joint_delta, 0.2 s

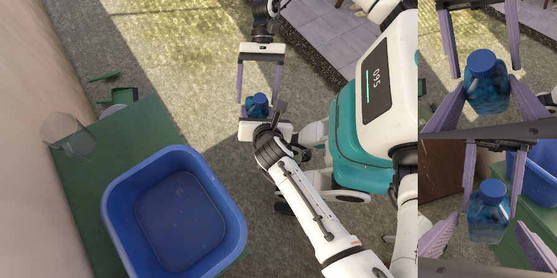R joints 91 43 -88 107 -53 53 -47, 406 20 172, -13 77 -62, 99 16 -1, 98. L joints -45 128 41 125 147 -25 128, 400 55 169, 13 -75 -65, -99 -17 0, 71. Torso joints 347. Camera 458 409 767, 10 -35 -93, -97 -23 -1

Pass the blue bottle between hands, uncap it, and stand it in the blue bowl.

R640430477467483605666500 L500501500500500500501491
